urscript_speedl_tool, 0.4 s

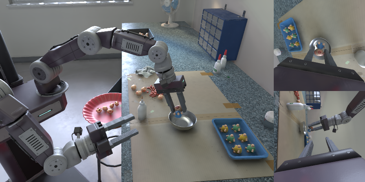R -24 458 494, 88 -11 46, -18 -98 11, 52. L 165 500 634, 35 93 -9, -84 36 41, 38. Camera 1361, -1 54 84, 100 2 0

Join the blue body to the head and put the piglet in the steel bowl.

speedl(in_tool([-0.001, 0.000, 0.000, -0.01, 0.00, 0.00]), a=5) # right
rq_move(134) # right
speedl(in_tool([-0.037, -0.025, 0.033, 0.07, -0.10, 0.04]), a=5) # left
rq_move(189) # left
